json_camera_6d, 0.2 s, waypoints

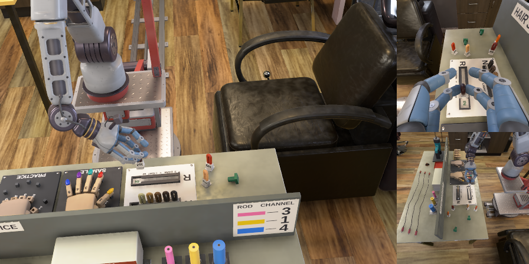R -174 60 1308, 79 42 44, 3 70 -72, 22, tips 18 -19 146, 18 19 146, -18 10 144, -18 -10 144. Camera 1077, -5 -72 -69
{"arm": {"position": [-0.174, 0.060, 1.308], "rotation": [0.609, -0.584, -0.537, 0.035, 0.696, -0.718], "gripper": 0.022, "thumb": [0.018, -0.019, 0.146], "index": [0.018, 0.019, 0.146], "middle": [-0.018, 0.010, 0.144], "ring": [-0.018, -0.010, 0.144]}}

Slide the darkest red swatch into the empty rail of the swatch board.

{"arm": {"position": [-0.192, 0.088, 1.331], "rotation": [0.607, -0.588, -0.534, 0.039, 0.694, -0.719], "gripper": 0.022, "thumb": [0.018, -0.019, 0.146], "index": [0.018, 0.019, 0.146], "middle": [-0.018, -0.002, 0.139], "ring": [-0.018, 0.001, 0.139]}}
